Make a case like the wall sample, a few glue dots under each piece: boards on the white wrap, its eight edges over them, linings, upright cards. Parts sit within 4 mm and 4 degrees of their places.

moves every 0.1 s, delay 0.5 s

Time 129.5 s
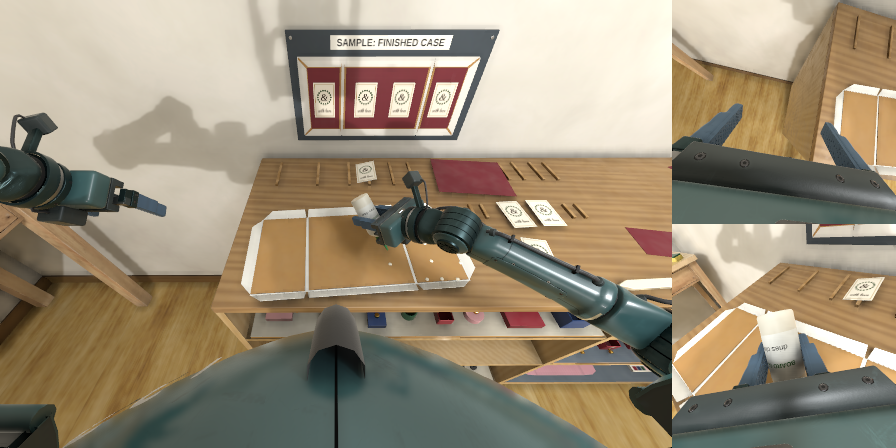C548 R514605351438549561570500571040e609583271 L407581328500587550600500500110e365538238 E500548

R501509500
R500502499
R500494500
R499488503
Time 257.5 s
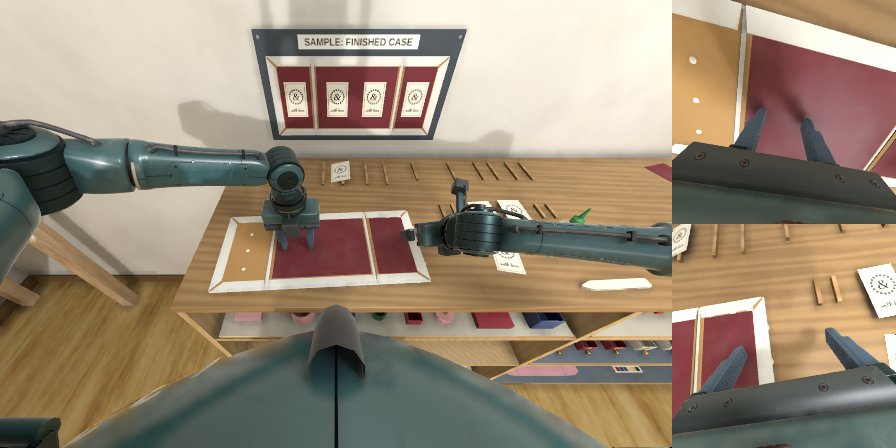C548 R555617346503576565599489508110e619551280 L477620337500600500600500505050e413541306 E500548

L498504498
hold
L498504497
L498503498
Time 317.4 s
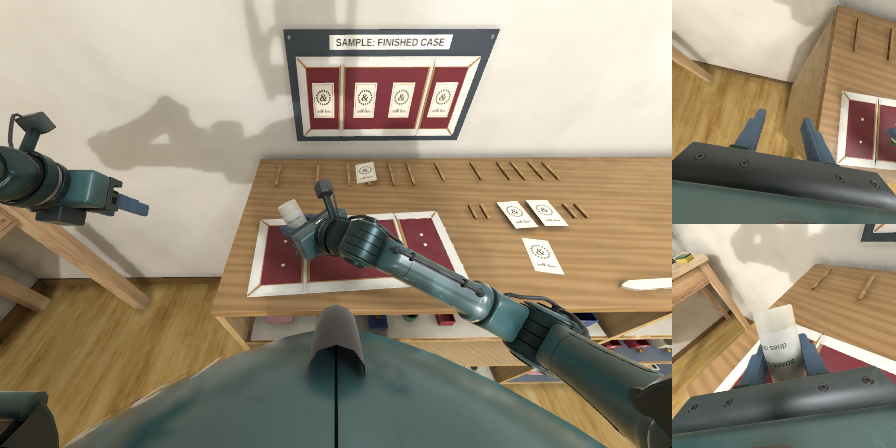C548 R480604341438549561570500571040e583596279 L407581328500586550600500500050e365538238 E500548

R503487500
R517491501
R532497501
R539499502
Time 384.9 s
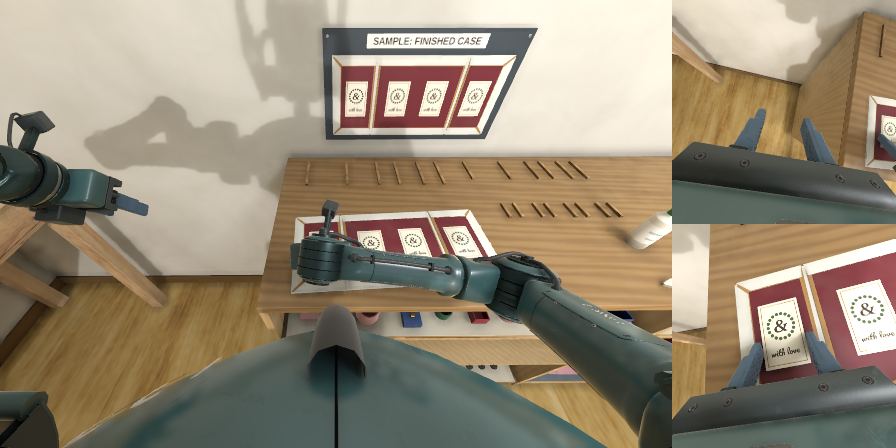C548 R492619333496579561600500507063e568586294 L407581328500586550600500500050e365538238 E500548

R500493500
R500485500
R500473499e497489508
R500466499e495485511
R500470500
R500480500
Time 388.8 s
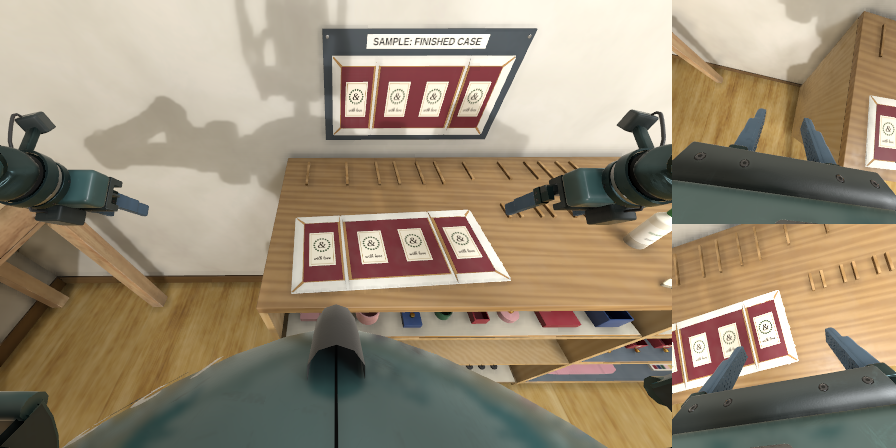C548 R592581329500587550600500500110e635536239 L407581328500586550600500500050e365538238 E500548

L500500500500500500540
L500500500500500500540
hold
hold
hold
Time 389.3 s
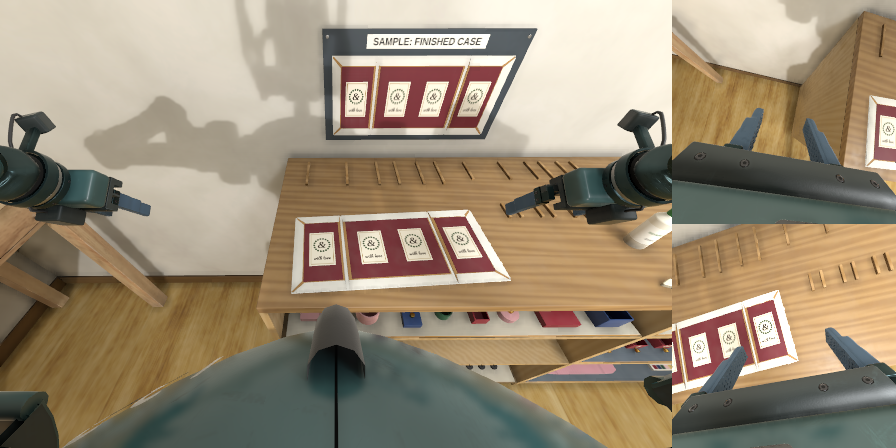C548 R592581329500587550600500500110e635537239 L407581328500586550600500500065e365538238 E500548

hold
hold
hold
hold
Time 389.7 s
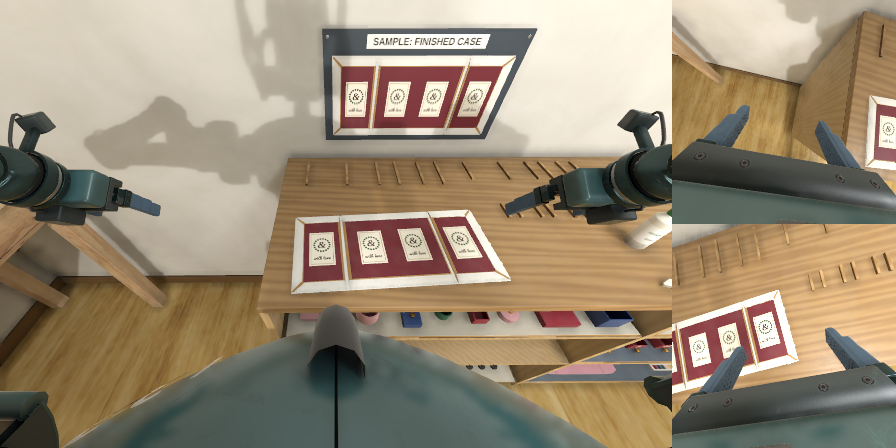C548 R592581329500587550600500500110e635537239 L407581328500586550600500500097e365538238 E500548

hold
hold
hold
hold
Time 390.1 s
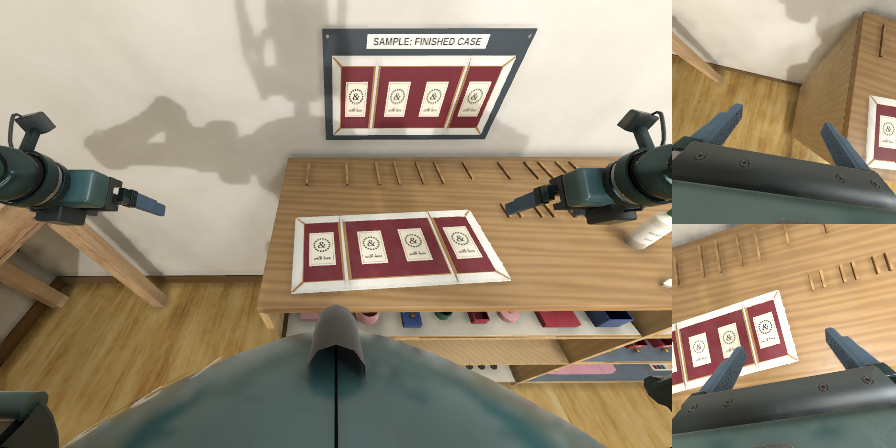C548 R592581329500587550600500500110e635537239 L407581328500586550600500500110e365538238 E500548

hold
hold
hold
hold
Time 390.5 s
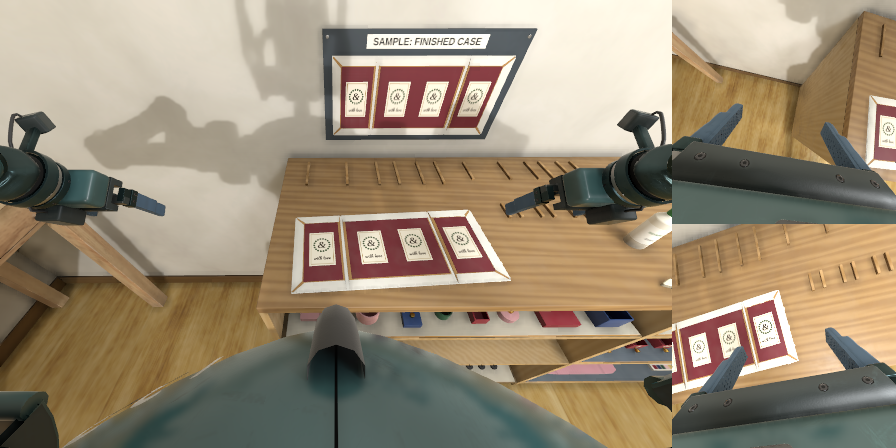C548 R592581329500587550600500500110e635537239 L407581328500586550600500500110e365538238 E500548

hold
hold
hold
hold
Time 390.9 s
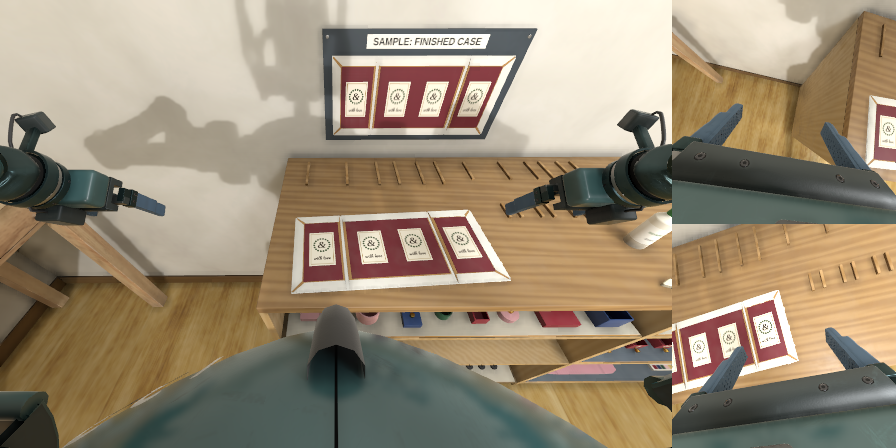C548 R592581329500587550600500500110e635537239 L407581328500586550600500500110e365538238 E500548

done
